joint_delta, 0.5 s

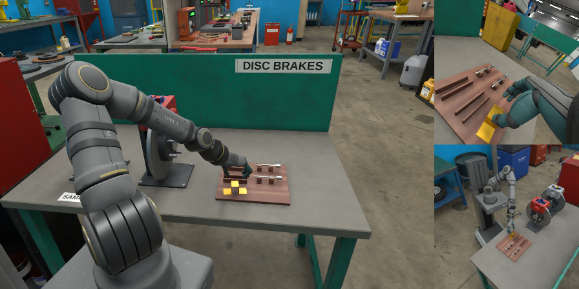R joints -60 45 -60 121 24 9 68, 513 -31 826, 31 13 -94, 40 -92 0, 39, tips 13 14 104, 17 65 105, 3 66 105. Torso joints 497. Base. Camera -165 -263 1350, 79 34 -50, 38 -92 -3

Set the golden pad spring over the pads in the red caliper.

R520511526497507482502501t500500500i500500500m500500500
